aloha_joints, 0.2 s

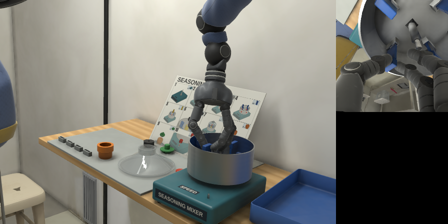R joints 115 45 -138 107 -72 20 -150, 627 -404 178, -32 -9 -94, 40 -92 -5, 16, tips 0 -11 176, 15 39 178, -15 16 179. Torso joints 844. Base. Camera -327 -744 523, 87 43 -25, 46 -89 5
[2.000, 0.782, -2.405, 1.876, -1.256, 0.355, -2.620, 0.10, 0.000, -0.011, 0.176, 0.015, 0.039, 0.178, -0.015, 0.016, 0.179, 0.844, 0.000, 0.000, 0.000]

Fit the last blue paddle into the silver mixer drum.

[1.992, 0.778, -2.406, 1.874, -1.254, 0.347, -2.615, 0.01, 0.000, -0.001, 0.172, 0.015, 0.039, 0.178, -0.015, 0.004, 0.174, 0.844, 0.000, 0.000, 0.000]
